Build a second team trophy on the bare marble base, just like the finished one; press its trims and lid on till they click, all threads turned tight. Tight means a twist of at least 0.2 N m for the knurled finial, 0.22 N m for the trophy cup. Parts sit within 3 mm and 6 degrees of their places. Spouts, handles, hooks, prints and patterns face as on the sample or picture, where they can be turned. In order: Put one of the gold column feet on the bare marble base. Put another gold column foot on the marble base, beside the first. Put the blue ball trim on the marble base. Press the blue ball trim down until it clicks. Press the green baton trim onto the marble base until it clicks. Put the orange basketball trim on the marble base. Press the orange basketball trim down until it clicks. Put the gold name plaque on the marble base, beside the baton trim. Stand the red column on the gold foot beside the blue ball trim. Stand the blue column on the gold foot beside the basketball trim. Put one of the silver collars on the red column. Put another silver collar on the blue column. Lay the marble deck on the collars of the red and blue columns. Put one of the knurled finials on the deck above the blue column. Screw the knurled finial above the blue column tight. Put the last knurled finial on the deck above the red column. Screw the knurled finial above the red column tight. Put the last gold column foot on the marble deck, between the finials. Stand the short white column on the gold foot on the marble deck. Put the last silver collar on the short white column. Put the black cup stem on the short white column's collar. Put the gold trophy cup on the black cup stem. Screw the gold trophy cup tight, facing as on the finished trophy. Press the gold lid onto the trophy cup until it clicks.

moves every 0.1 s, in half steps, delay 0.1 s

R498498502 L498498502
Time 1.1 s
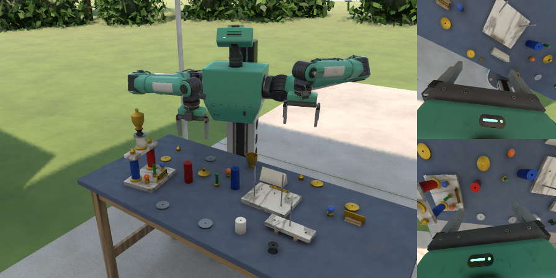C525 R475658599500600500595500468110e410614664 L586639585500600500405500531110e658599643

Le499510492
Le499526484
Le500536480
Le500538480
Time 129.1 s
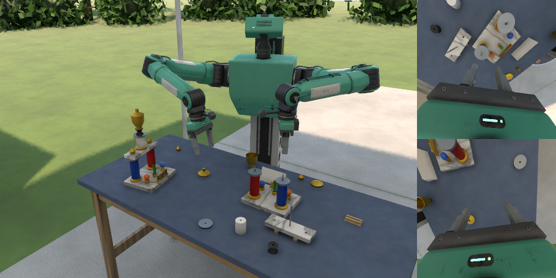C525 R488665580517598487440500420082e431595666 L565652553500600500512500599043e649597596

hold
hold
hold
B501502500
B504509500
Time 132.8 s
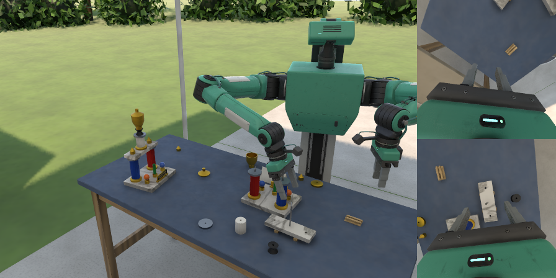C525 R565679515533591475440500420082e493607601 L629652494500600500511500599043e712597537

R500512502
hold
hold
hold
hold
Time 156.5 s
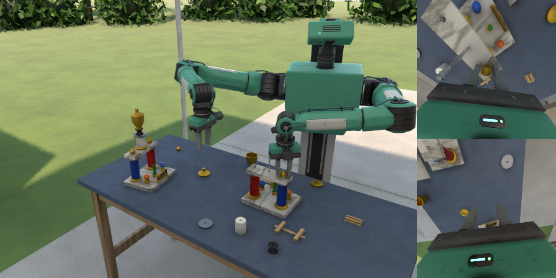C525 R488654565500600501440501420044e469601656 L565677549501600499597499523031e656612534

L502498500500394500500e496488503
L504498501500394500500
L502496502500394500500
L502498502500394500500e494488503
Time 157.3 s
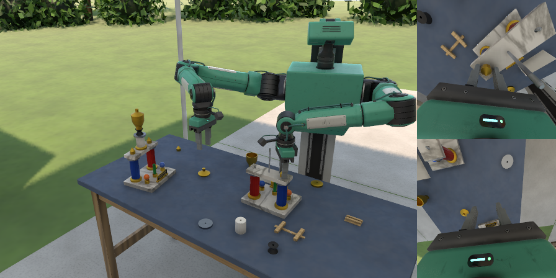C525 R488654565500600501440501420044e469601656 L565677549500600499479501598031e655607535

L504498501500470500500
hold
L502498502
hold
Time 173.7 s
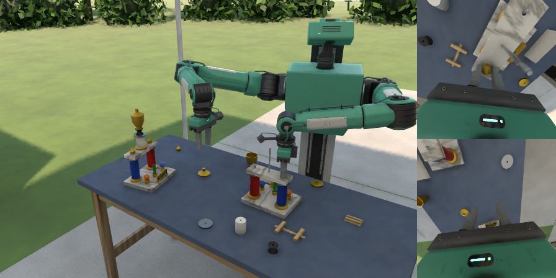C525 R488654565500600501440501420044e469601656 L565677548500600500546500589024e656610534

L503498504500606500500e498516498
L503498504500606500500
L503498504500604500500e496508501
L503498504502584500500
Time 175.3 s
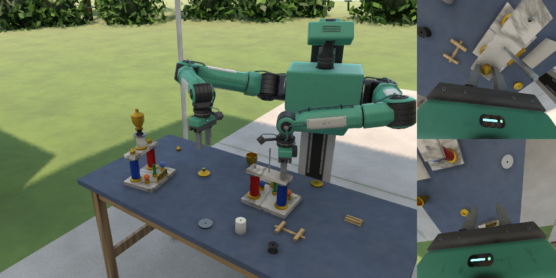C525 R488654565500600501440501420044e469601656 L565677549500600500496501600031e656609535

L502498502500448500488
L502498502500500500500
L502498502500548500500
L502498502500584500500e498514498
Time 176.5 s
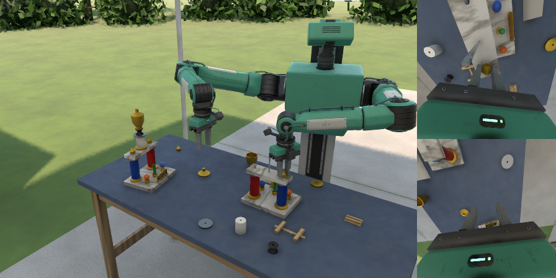C525 R488654565500600501440501420044e469601656 L565677548500600499596500529023e656613534

L503498504502552500510e496504501
L503498504502500500507
L502498502500450500500
L502498500498416500500
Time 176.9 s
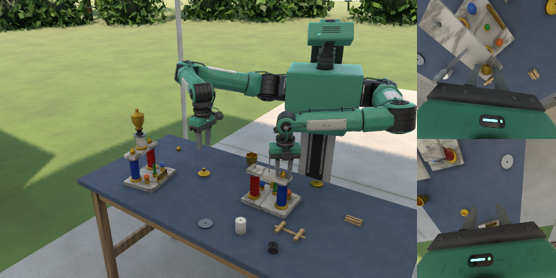C525 R488654565500600501440501420044e469601656 L565677549501600500600499508030e656613534

L502498500500400500500e496492501
L502498502500394500500
L502498502500394500500e496488503
L502500502500394500500
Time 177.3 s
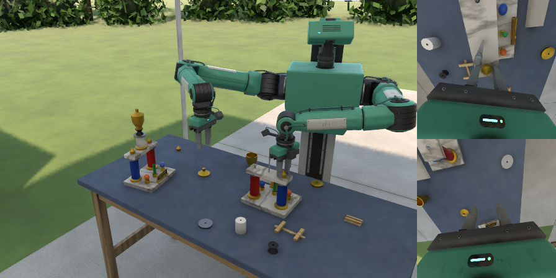C525 R488654565500600501440501420044e469601656 L565677549500600500561500580030e656611534

L502496502500394500500
L504498501500394500500e494488503
L504498501500398500500
L502498502500418500500
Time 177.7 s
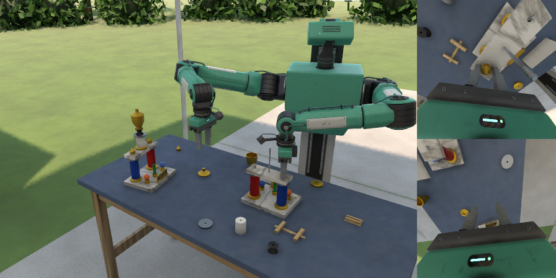C525 R488654565500600501440501420044e469601656 L565677548500600499487501599030e656608535

L502498502500448500488
L502498500500500500500
L502498502500550500500e496504501
L502498502500584500500
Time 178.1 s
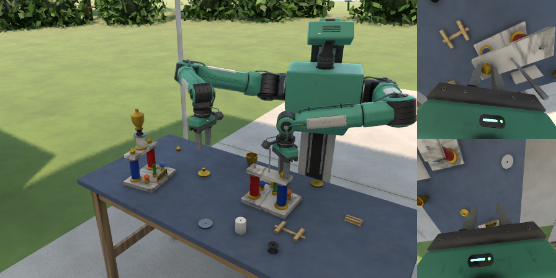C525 R488654565500600501440501420044e469601656 L565677548501600499482501598024e656608535

L502498502500600500500
L502498502500606500493e498514498
L503498504500606500504
L503498504500606500500
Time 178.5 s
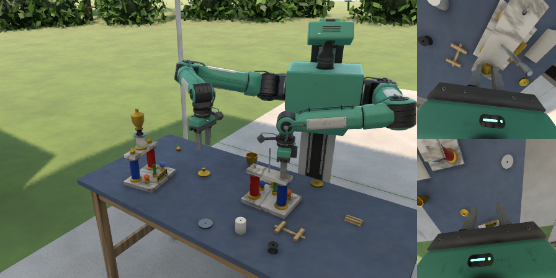C525 R488654565500600501440501420044e469601656 L565677548501600499546500589024e656611534

L503498504502608500500e498514498
L503498504502606500500
L503498504500604500500
L503498504500582500500e498508500
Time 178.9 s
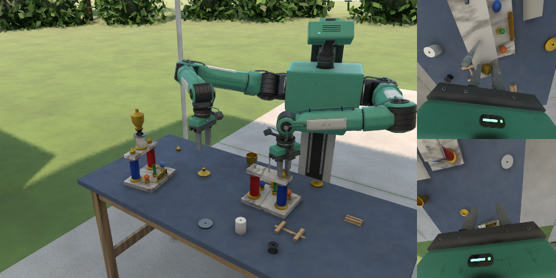C525 R488654565500600501440501420044e469600656 L565677548501600499596500529024e656614534

L503498504502552500510
L503498504502500500507
L502498502500450500500
L502498502498418500500e496490503
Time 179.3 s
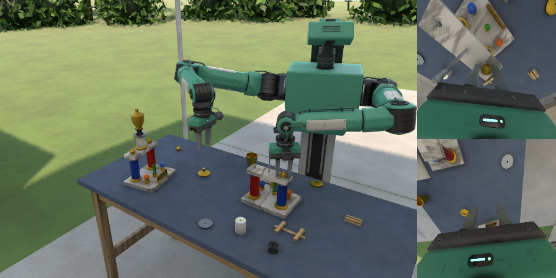C525 R488654565500600501440501420044e469601656 L565677549501600500599499515031e656614534

L502498502498400500500
L502496500500394500500
L502498502500394500500e496488503
L502500502500394500500
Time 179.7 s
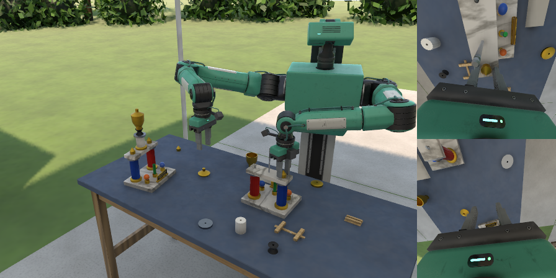C525 R488654565500600501440501420044e469601656 L565677549501600500568500573031e656611534

L502498502500394500500
L504498499500392500500e496488503
L504498499500396500500
L502498502500418500500
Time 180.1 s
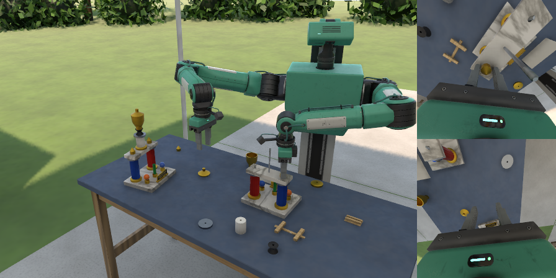C525 R488654565500600501440501420044e469601656 L565677548501600499496501600031e656608535

L500498502500444500500
L502498502498472500500
L502498502500490500500
hold
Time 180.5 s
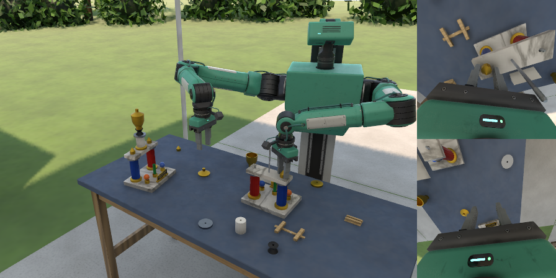C525 R488654565500600501440501420044e469601656 L565677549501600499461501592031e655608535

hold
L502498502500530500488
L502498502500562502500e500508498
L502498502500586502500
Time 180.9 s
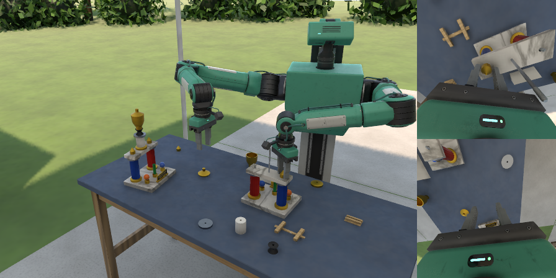C525 R488654565500600501440501420044e469601656 L565677548501600500475501597024e656608535

L502498502500600502500e500512498
L503498504500606500500
L503498504500606500494
L503498504502606500500e498516498
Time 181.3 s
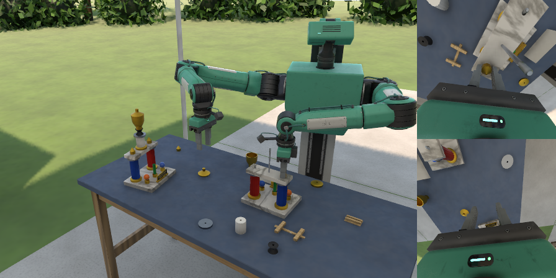C525 R488654565500600501440501420044e469601656 L565677548501600499546500589023e656611534

L503498504502608500500
L503498504502608500500e496510501
L503498504502602500500
L503498504502582500500
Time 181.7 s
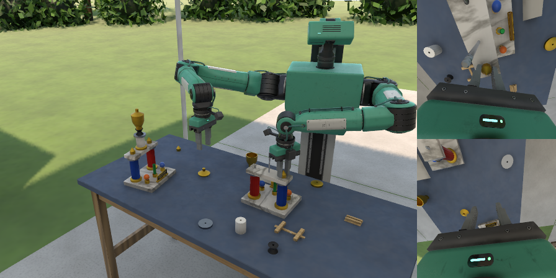C525 R488654565500600501440501420044e469601656 L565677548501600500596499529023e656613534

L503498504502554500510
L503498504502500500507
L502498502500450500500e496496501
L502498502500416500500
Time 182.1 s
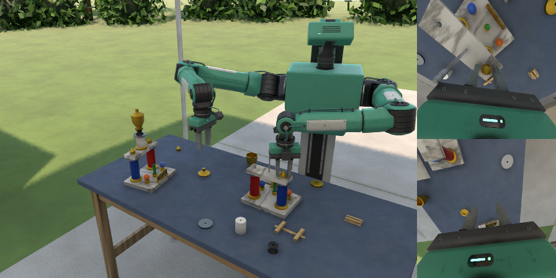C525 R488654565500600501440501420044e469601656 L565677549501600500600499508030e656614534

L502498502500400500500e498486502
L504500501500396500500
L502496500498394500500
L502498502498392500500e494488503
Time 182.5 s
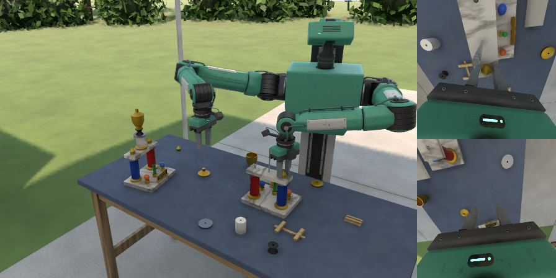C525 R488654565500600501440501420044e469601656 L565677549500600500568500573030e656611534

L502498502500394500500
L502498502500394500500
L502498500500398500500e494490503
L502498502500418500500
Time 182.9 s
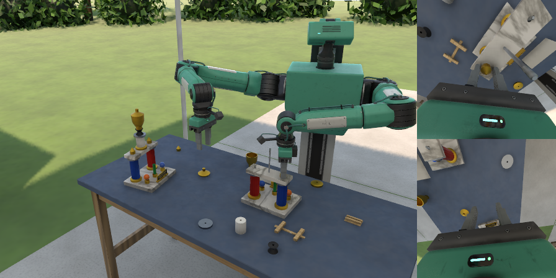C525 R488654565500600501440501420044e469601656 L565677549500600499487501599030e656609535

L502498502500446500488
L502498502500500500500
L502498502500550500500e498504500
L502498502500584500500
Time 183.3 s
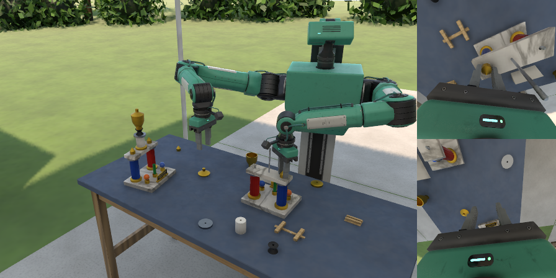C525 R488654565500600501440501420044e469601656 L565677548501600499475501597024e656608535

L502498502500600500500
L502498502502606500494e500514498
L503498504502602500500
L503498504500578500500
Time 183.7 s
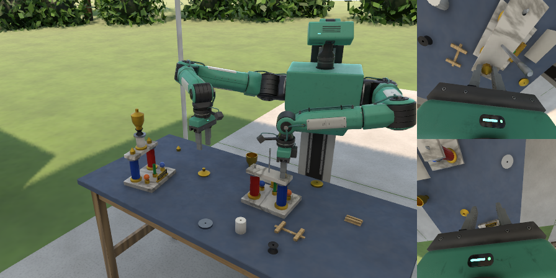C525 R488654565500600501440501420044e469601656 L565677548501600500545500589024e656611534

L502498502500464500500e498500500
hold
L502498502500472500500
hold
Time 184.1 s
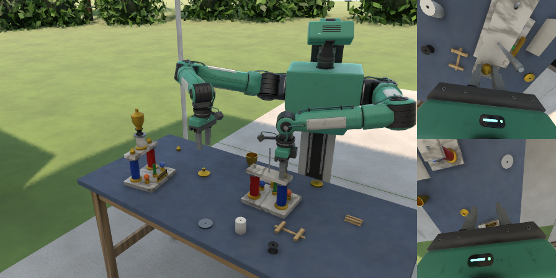C525 R488654565500600501440501420044e469601656 L565677548501600500540500592024e656610534

hold
L502498502500506500500
L502498502500512500500
L502498502500514500500
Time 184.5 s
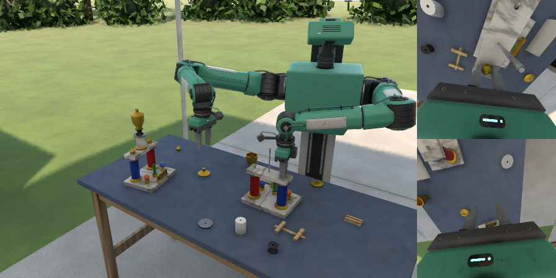C525 R488654565500600501440501420044e469601656 L565677548501600500543500590024e656611534

L502498502500514500500
hold
hold
hold
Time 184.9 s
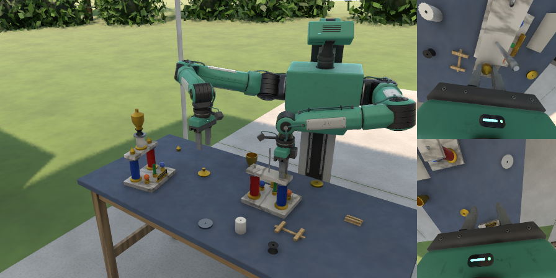C525 R488654565500600501440501420044e469601656 L565677548501600500547500588023e656611534

L502498502500502502515
hold
L502498502500502500500
hold
hold
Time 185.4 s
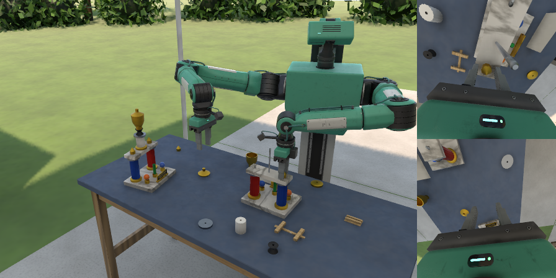C525 R488654565500600501440501420044e469601656 L565677548501600500548500588038e656611534

hold
L502478502
L502456502
L505438503498498500500
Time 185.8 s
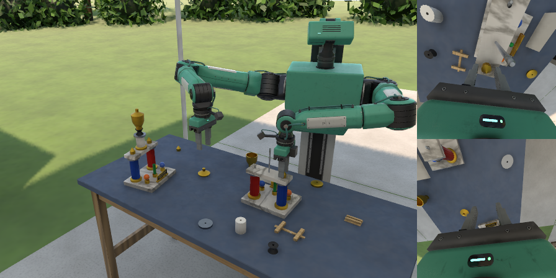C525 R488654565500600501440501420044e469601656 L565673549501600500548500588038e656609534

L509436504498494498500e501460508
L514460510497486496500
L521488514497480492533
L528506519496474489500
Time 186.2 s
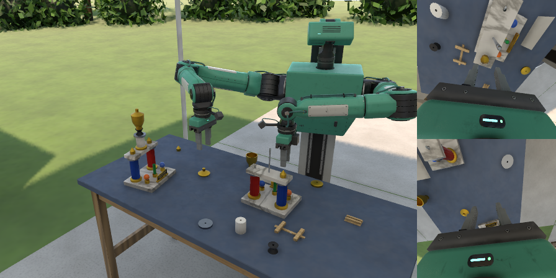C525 R488654565500600501440501420044e469601656 L567664550504600498540501592040e657602536

L533516524496468489500
L533520526495466487500
L536520528497466486500
L534520528499466486500
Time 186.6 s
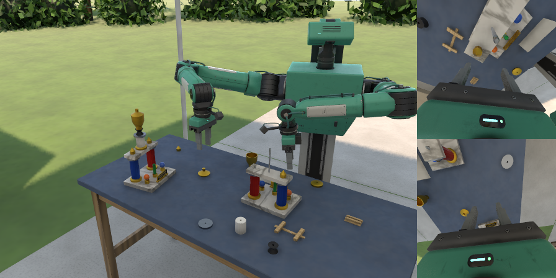C525 R488654565500600501440501420044e469601656 L574668556514599497516501599071e656601536

L533520526499466486500e494500501
L534520528499468486500e491496504
L534520530499468486500
L534520528501466486500
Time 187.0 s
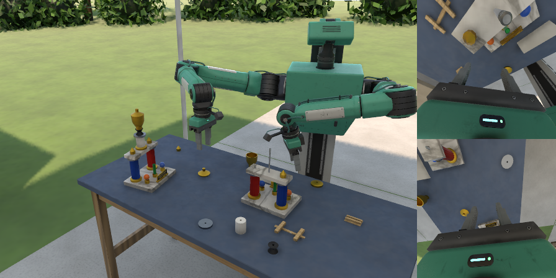C525 R488654565500600501440501420044e469601656 L581673561525597501492501600071e655601536

L534518528503466485500
L534520528504466487500
L534520530504466487500
L534520530506466487500
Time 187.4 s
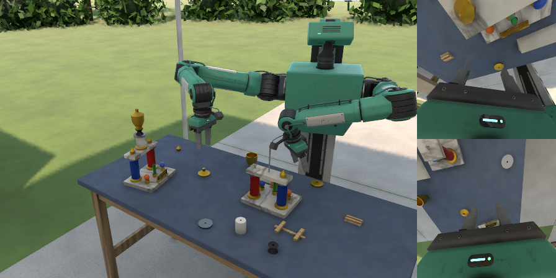C525 R488654565500600501440501420044e469601656 L588678568534593512463501593071e656604536

L532520531506466487500
L530520531506466489500
L531520533508466488500e513514494
L530522531510466488500
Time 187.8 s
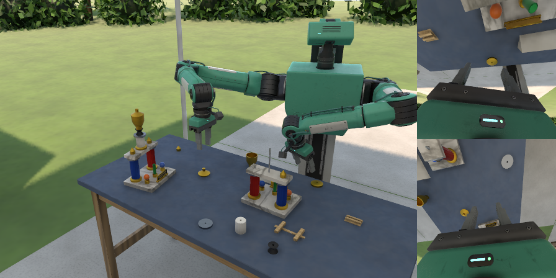C525 R488654565500600501440501420044e469601656 L595683575537589526441501581071e659607534

L530522531508468490500
L530522531508468490500
L530522531510466490500
L530522531513466492500
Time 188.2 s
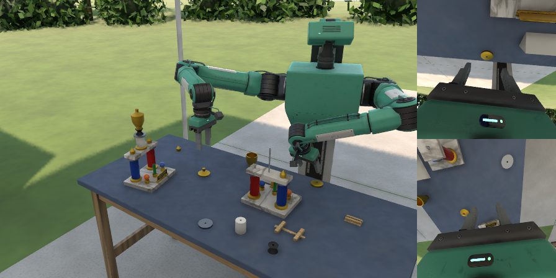C525 R488654565500600501440501420044e469601656 L601688581535584541423501563071e664612532

L528522531513466492500
L529522533511466492500
L526522532511466494500e541526492
L526522532513466495500e548526493
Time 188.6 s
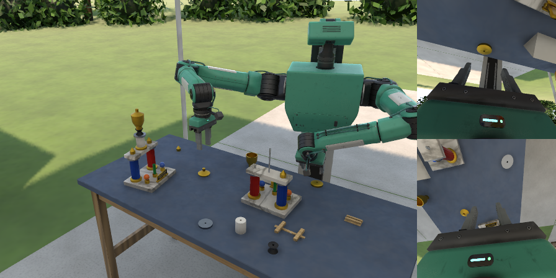C525 R488654565500600501440501420044e469601656 L606693587529579555411501545071e673618530

L526522530513466495500
L526524530513466495500
L524522530514466497500
L524520528512470498500
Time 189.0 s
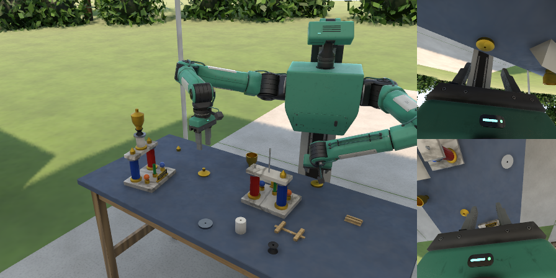C525 R488654565500600501440501420044e469601656 L611699594513571569402501518071e685625529

L520518523510474498500
L513522516508482501500
L508526509504490501500
L505516503
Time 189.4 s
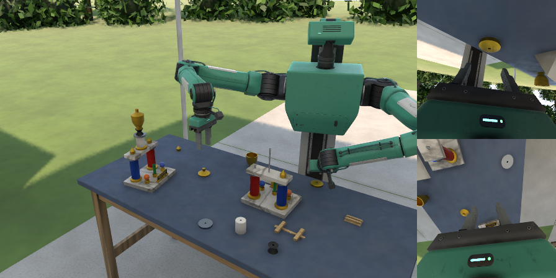C525 R488654565500600501440501420044e469601656 L614704597505567574400500506071e692631530

hold
L500500502500500500500
hold
hold
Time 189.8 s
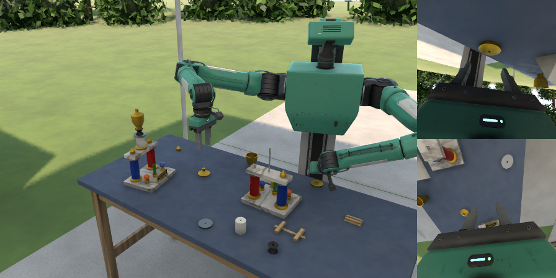C525 R488654565500600501440501420044e469601656 L613704597505567574400501506071e692632530

L502498500
Re499510494
Re497522492
Re494534491
Re494536491
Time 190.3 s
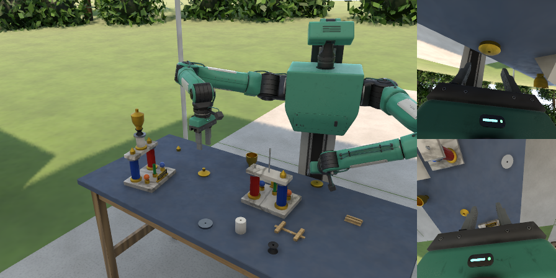C525 R488654565500600501440501420044e469605655 L613704597505567574400500506071e692632530

Re495536493
Re496534491
Re497536486
Re498536488
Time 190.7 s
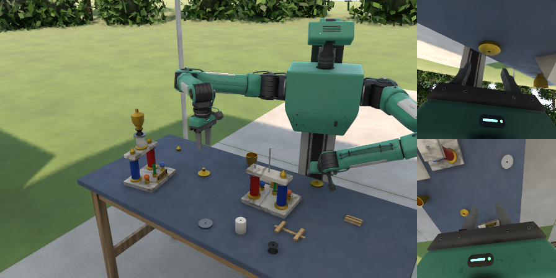C525 R488654565500600501440501420044e467613654 L613704597505567574400500506071e692632530

Re498534488 Le496494499
hold
hold
R504498501
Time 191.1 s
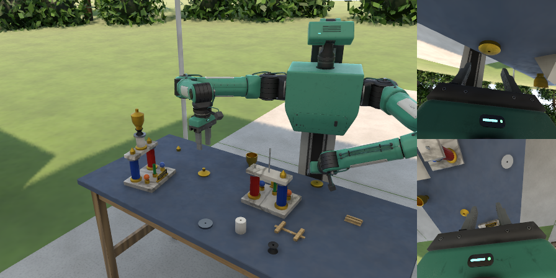C525 R488654565500600501440501420044e467617653 L613704597505567574400500506071e692631530

hold
hold
R500504520500504500500
R498512545500510500500
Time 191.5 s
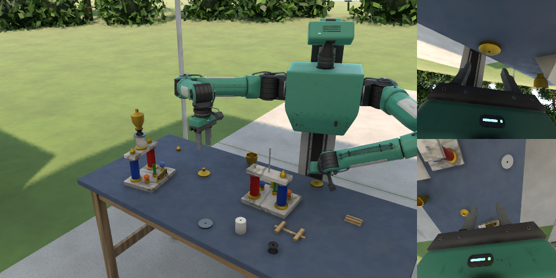C525 R488654565500600501439501420044e467617655 L613704597505567574400500506071e692631530

R495520572498514500500
R492526591498518500500
R490530601500522500500
R491532603502522500500
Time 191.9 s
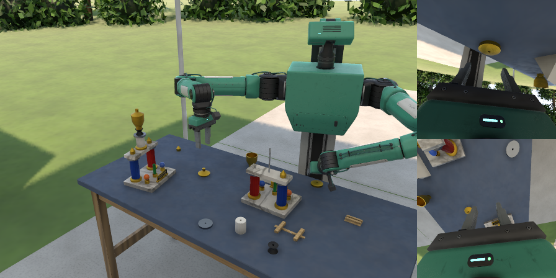C525 R486659582500600500431500428044e466621674 L613704597505567574400500506071e692631530

R493532603502522500500
R493532603500522500500
R491532605500522500500
R489532604500522500500
